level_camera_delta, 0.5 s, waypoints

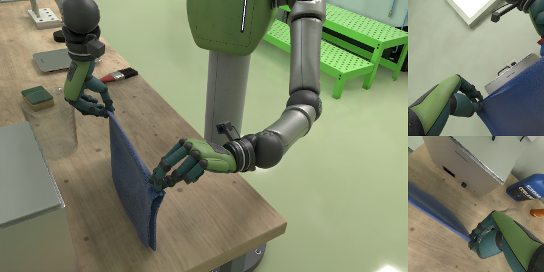R -207 458 730, 47 84 26, -73 54 -41, 0, tips 16 32 124, 22 47 125, 5 46 125, -12 47 122, -28 49 109. L -56 452 493, -75 51 -43, 44 86 25, 0, tips 16 -39 125, 25 -53 126, 5 -52 126, -10 -43 56, -22 -42 51. Camera 1511, 3 58 82, 100 -5 0

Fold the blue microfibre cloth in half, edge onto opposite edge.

R551529530514500474499t501517495i498490496m500496498 L552529530492500514500t501480492i496512495m500509495r500500500l500500500
